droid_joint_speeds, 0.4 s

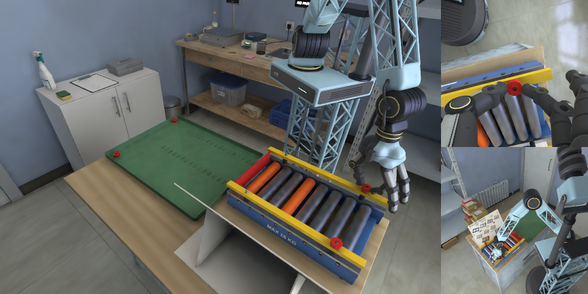R joints -62 37 16 116 -18 27 -9, 212 576 135, -1 5 -100, -17 98 5, 23, tips 0 -24 175, 30 95 176, 0 22 178, -30 97 176. Torso joints 626. Base. Camera 860 930 715, -30 -74 -60, -93 38 0

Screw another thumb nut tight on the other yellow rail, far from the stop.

[-0.52, -0.04, -0.59, 0.00, 0.57, -0.04, 1.50, 0.95, 0.000, -0.002, 0.001, 0.000, 0.000, 0.000, 0.000, 0.004, 0.001, 0.000, -0.005, 0.004, 0.000, 0.000, 0.000, 0.000]
